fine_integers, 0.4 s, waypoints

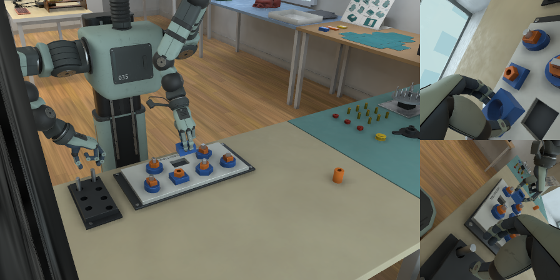R 347 -235 89, 0 1 -100, 7 100 1, 37, tips 12 14 105, 20 64 106, 5 64 105, -8 34 55. L 395 59 97, 2 11 -99, -99 15 0, 34, tips 13 -17 105, 19 -63 105, 5 -63 105, -8 -36 48. Base. Camera 1344 -406 698, -75 44 -49, 50 87 1
34707,-23452,8859,1126,31373,217,3730,1228,1420,10463,1952,6422,10561,535,6399,10546,-844,3405,5496,39534,5904,9677,-19887,23160,1131,3365,1301,-1671,10456,1947,-6302,10536,468,-6290,10535,-848,-3573,4755,0,0,0

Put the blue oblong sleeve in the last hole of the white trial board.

34820,-23422,8893,1027,31370,63,3726,1245,1397,10466,1948,6416,10563,533,6405,10542,-847,3434,5442,37283,4632,5761,-21619,21566,1361,1891,1616,-5224,9041,1784,-4317,10022,417,-4420,9896,-844,-3496,4819,-5,0,-1
